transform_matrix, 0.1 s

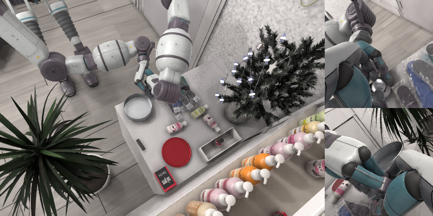R 679 312 15, 89 24 -38, 25 -97 -2, 8, tips 22 38 153, 24 77 154, 9 56 79. L 685 308 20, 1 0 -100, 100 -8 1, 10, tips 25 -36 132, 26 -78 135, 9 -56 79. Camera 1056 7 932, -28 29 -91, 52 85 11
right matrix: 0.375 0.250 0.893 0.679 0.079 -0.968 0.238 0.312 0.924 -0.019 -0.383 0.015; gripper: 0.008; thumb: 0.022 0.038 0.153; index: 0.024 0.077 0.154; middle: 0.009 0.056 0.079
left matrix: 0.078 0.997 0.008 0.685 0.997 -0.078 -0.003 0.308 -0.002 0.008 -1.000 0.020; gripper: 0.010; thumb: 0.025 -0.036 0.132; index: 0.026 -0.078 0.135; middle: 0.009 -0.056 0.079

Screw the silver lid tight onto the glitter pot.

right matrix: 0.375 0.251 0.892 0.678 0.080 -0.968 0.239 0.312 0.923 -0.018 -0.384 0.015; gripper: 0.000; thumb: 0.024 0.067 0.142; index: 0.028 0.049 0.143
left matrix: 0.077 0.997 0.008 0.686 0.997 -0.077 -0.004 0.307 -0.003 0.008 -1.000 0.020; gripper: 0.000; thumb: 0.025 -0.044 0.129; index: 0.027 -0.069 0.131; middle: 0.009 -0.055 0.080
